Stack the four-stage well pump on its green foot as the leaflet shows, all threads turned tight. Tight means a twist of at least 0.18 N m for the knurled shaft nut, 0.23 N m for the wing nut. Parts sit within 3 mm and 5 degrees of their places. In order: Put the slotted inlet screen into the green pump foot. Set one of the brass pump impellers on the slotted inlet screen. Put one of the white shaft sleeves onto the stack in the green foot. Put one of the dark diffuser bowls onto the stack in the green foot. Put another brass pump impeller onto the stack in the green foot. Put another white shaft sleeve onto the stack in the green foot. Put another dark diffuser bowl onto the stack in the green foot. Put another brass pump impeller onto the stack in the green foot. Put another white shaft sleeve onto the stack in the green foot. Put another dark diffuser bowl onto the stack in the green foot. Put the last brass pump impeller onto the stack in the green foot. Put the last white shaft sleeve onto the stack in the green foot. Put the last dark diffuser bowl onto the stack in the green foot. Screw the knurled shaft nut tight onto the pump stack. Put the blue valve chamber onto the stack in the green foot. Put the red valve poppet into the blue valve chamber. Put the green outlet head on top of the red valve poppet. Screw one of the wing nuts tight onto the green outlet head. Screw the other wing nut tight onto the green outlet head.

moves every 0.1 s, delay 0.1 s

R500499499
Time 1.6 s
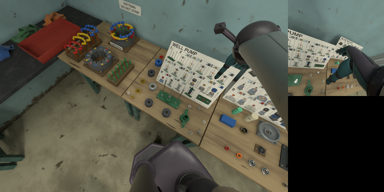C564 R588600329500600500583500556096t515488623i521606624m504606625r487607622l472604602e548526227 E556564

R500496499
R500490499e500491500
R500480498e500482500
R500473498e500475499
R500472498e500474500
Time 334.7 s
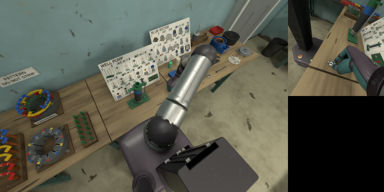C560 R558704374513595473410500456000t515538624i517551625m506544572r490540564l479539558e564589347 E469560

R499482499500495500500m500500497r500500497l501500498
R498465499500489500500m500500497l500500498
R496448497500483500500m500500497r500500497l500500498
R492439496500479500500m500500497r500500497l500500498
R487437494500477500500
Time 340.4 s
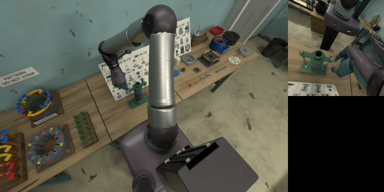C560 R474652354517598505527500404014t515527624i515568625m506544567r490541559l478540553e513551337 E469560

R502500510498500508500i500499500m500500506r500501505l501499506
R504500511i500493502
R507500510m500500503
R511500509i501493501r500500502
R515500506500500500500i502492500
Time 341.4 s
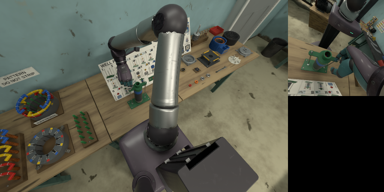C560 R480652358508600502526500404013t515525624i516563624m506543574r490540566l479539559e520550337 E469560

R500500486i500506501
R496500486i499507501
R491500489i499508501
R487500493i499508501
R485500497i499506501
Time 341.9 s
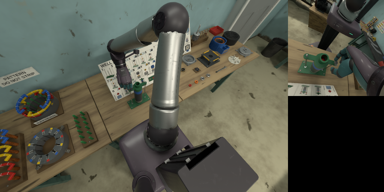C560 R479652353508600502527500404015t515525624i516568625m506543574r490540566l479539559e520548335 E469560

R485500501
R487500506i498502500
R490500510i498499500
R495500512i499497499
R500499512i500495499
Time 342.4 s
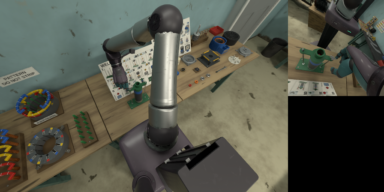C560 R473652355508600502527500404020t515525624i514576626m506543574r490540566l479539559e517551338 E469560

R505500511i500493499
R510499510i501492499
R514500507i501491499
R518500503i501491499
R520500499i501492499
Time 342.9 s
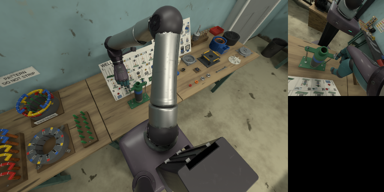C560 R476652359508600502526500404017t515525624i514570625m506543574r490540566l479539559e518552339 E469560

R517500494
R513500490i501498500
R508500487i500503501
R502500485i500506501
R497500486i499507501
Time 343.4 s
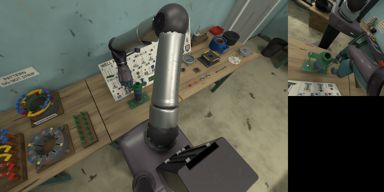C560 R481652356508600502527500404013t515525624i516562624m506543574r490540566l479539559e521550336 E469560

R492500488i499508501
R489500491i499509502
Ri498510502
R494500496
R498500498i498504500
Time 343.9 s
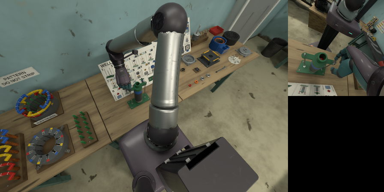C560 R478652352508600502527500404017t515525624i515572626m506543574r490540566l479539559e519549336 E469560

hold
Ri499500500
R499500499i500498499
R495500501i500497499
R490499502i500496499
R489499506i500496500
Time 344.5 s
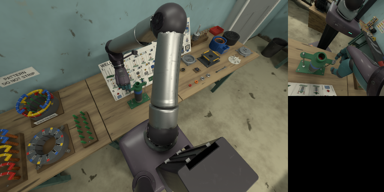C560 R477652352508600502527500404019t515525624i515574626m506543574r490540566l479539559e519549336 E469560

R490499509i500495500
R494500511i500494499
R499500512i500493499
R504500512i500492499
R509499511i501493499
